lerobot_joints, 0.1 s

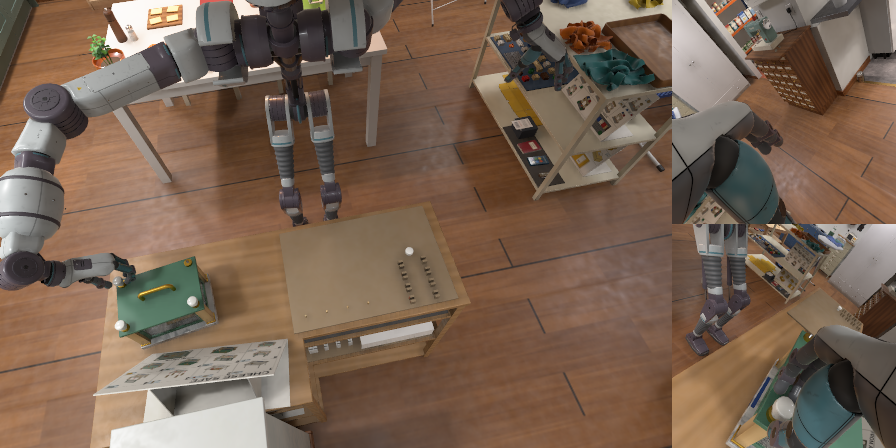R joints 115 66 -107 67 131 -91 -113, 654 -572 185, 0 0 -100, -32 95 0, 33, tips 21 31 153, 33 84 154, 9 85 154. L joints 88 136 -63 128 74 -72 69, 267 739 409, 0 1 -100, -38 -92 -1, 119, tips 22 14 152, 30 -130 154, 6 -130 154. Torso joints 489. Base. Camera 1173 58 1210, -52 3 -86, 12 99 -4
{"right_j1.pos": 114.9, "right_j2.pos": 66.3, "right_j3.pos": -106.8, "right_j4.pos": 66.9, "right_j5.pos": 131.3, "right_j6.pos": -91.4, "right_j7.pos": -112.6, "right_grip.pos": 28, "right_thumb_x.pos": 21.0, "right_thumb_y.pos": 31.2, "right_thumb_z.pos": 152.9, "right_index_x.pos": 33.4, "right_index_y.pos": 84.2, "right_index_z.pos": 154.4, "right_middle_x.pos": 8.7, "right_middle_y.pos": 84.9, "right_middle_z.pos": 154.4, "left_j1.pos": 88.3, "left_j2.pos": 136.2, "left_j3.pos": -63.4, "left_j4.pos": 127.8, "left_j5.pos": 74.3, "left_j6.pos": -72.0, "left_j7.pos": 69.1, "left_grip.pos": 100, "left_thumb_x.pos": 21.5, "left_thumb_y.pos": 13.6, "left_thumb_z.pos": 151.9, "left_index_x.pos": 29.9, "left_index_y.pos": -129.6, "left_index_z.pos": 153.6, "left_middle_x.pos": 5.8, "left_middle_y.pos": -130.1, "left_middle_z.pos": 154.5, "t1.pos": 488.9, "forward.pos": 0.0, "left.pos": 0.0, "turn_left.pos": 0.0}

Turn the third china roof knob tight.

{"right_j1.pos": 114.9, "right_j2.pos": 66.4, "right_j3.pos": -106.7, "right_j4.pos": 66.9, "right_j5.pos": 131.4, "right_j6.pos": -91.3, "right_j7.pos": -112.3, "right_grip.pos": 21, "right_thumb_x.pos": 21.0, "right_thumb_y.pos": 35.2, "right_thumb_z.pos": 152.9, "right_index_x.pos": 33.4, "right_index_y.pos": 80.1, "right_index_z.pos": 154.4, "right_middle_x.pos": 8.7, "right_middle_y.pos": 79.9, "right_middle_z.pos": 154.4, "left_j1.pos": 88.4, "left_j2.pos": 136.2, "left_j3.pos": -63.3, "left_j4.pos": 127.8, "left_j5.pos": 74.3, "left_j6.pos": -72.0, "left_j7.pos": 69.1, "left_grip.pos": 100, "left_thumb_x.pos": 21.5, "left_thumb_y.pos": 13.6, "left_thumb_z.pos": 151.9, "left_index_x.pos": 29.9, "left_index_y.pos": -129.6, "left_index_z.pos": 153.6, "left_middle_x.pos": 5.8, "left_middle_y.pos": -130.1, "left_middle_z.pos": 154.5, "t1.pos": 488.9, "forward.pos": 0.1, "left.pos": 0.0, "turn_left.pos": 0.0}
